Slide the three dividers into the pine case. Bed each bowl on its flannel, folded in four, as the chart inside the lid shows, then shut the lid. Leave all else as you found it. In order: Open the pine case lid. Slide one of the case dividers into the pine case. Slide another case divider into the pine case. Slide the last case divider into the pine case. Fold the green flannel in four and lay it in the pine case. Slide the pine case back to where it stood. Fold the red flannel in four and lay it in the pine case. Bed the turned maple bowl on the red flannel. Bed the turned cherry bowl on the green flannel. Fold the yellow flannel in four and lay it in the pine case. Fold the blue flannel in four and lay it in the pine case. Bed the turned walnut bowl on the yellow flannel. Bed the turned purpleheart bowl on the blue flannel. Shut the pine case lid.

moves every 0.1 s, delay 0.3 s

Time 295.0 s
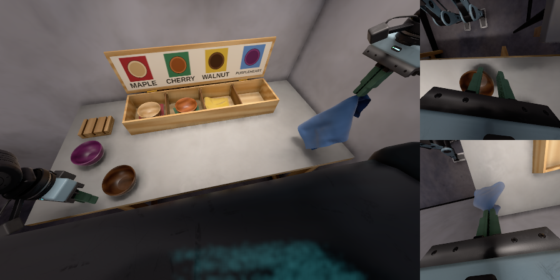C556 R605559333500600500479500598002e641531270 L407613271517599498402517509031e358545208 E488555

hold
hold
hold
hold
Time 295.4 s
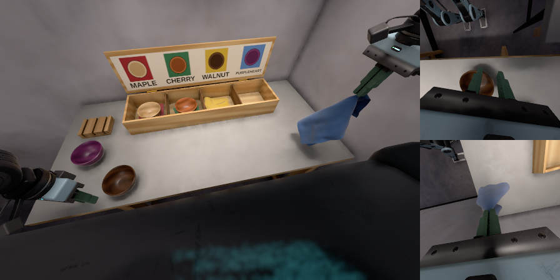C556 R605559333500600500479500598002e641531270 L407613271517599498402517509031e358545208 E488555

hold
hold
R494497500 L502498503503503500500
R487495500 L505496506506506501503
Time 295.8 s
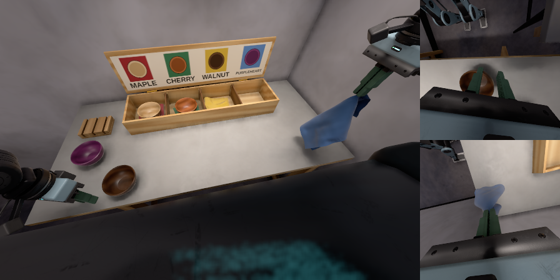C556 R605559333500600500479500598002e641531270 L407613271517599498402517509031e358545208 E488555

R479492501 L507494509509508501500
R473489501 L509493511511511501500
R471488500 L510492512512512502500
R470488500 L511491513512512502500
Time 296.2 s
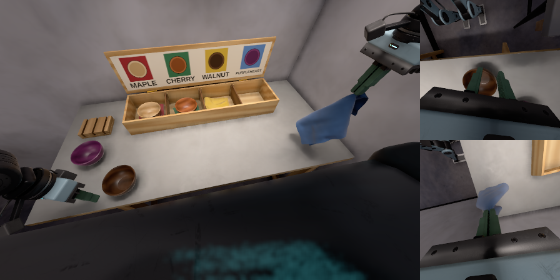C556 R601558333500600500479500598002e640530271 L408611273516599503402515516034e358545208 E488555

R471489501 L511491513512512501500
R471490500500500501500 L511492512512512501500
R470490500 L513492513512512500503
R470491499e487488514 L516492514511513499500
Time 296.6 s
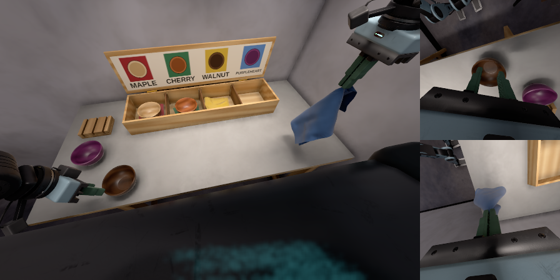C556 R588552333501600500479500598002e636526278 L413608278515597518407508535034e358545208 E488555

R470492499e486486514 L518493516509513496500
R470492499 L521494517507514494500
R470493499 L523495517507514493500
R470493499 L523494517507514493500
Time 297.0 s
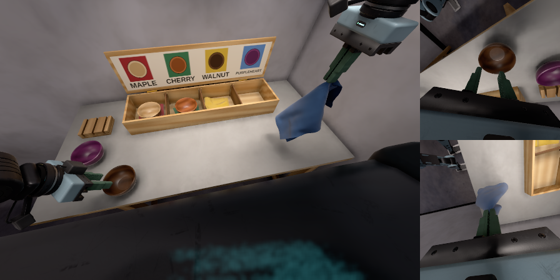C556 R575548332500600500479500598002e630522284 L419604285520593531416501553037e358545209 E488555

R470492498 L523494517507515493500
R470492498 L523494517507515493503
R469493498 L523494517506514492500
R469494498e479487513 L524494517506514492500
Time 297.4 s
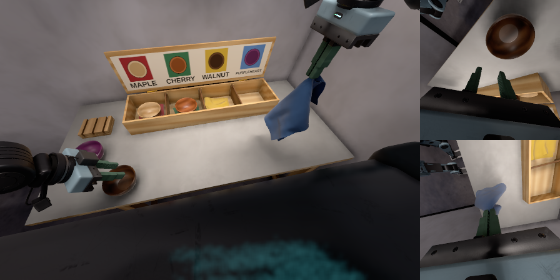C556 R562545332500600500479500598002e623517291 L429602292536587534429502571037e359548215 E488555

R469494498e480487511 L527494517506514492500
R470494497e480489511 L530495517506514492500e507510526
R470496496e479491511 L535495518505513491500e510512530
R470495496 L539495519504513490500e513515532
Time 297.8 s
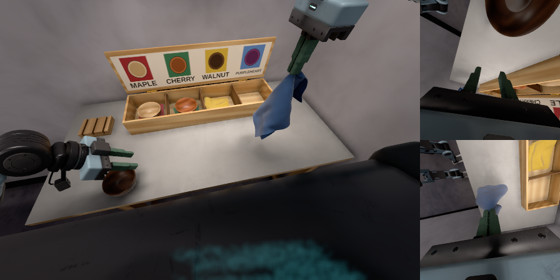C556 R548542331500600500479500598002e615512297 L439599300553578532447501585040e360552223 E488555

R470497496 L541496519504513489500
R470497496 L539496519504512489500
R476497497 L531496515503509491500
R483498498 L522497510502507494500
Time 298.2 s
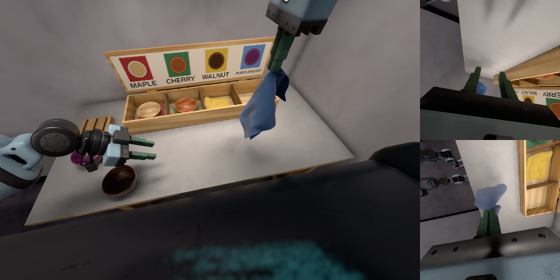C556 R535540329500600500479500598002e605507302 L455597308570567524466501594040e365557236 E488555

R492499498 L512498505502504497500
R498500499 L504500501501501499500
hold
R500500500
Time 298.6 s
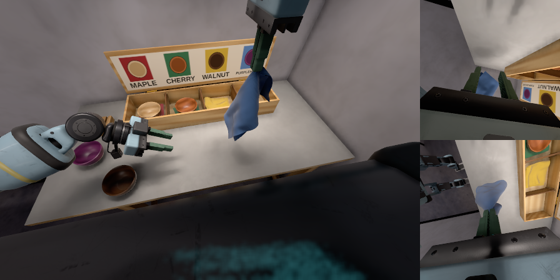C556 R525539327500600500479500598002e597505305 L467596315580558517479500598040e372565247 E488555

hold
hold
hold
R500499501
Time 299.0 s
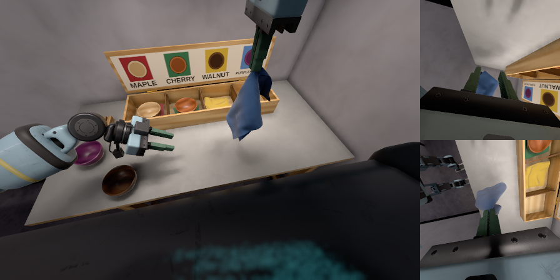C556 R525539327500600500479500598002e597505305 L468596315580557517479500598040e373565248 E488555

hold
hold
hold
hold
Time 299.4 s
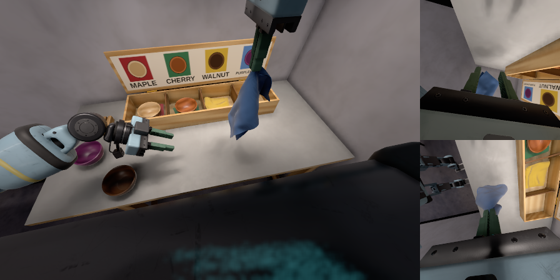C556 R525539327500600500479500598002e596505305 L468596315580557517479500598040e373565248 E488555

hold
hold
hold
hold
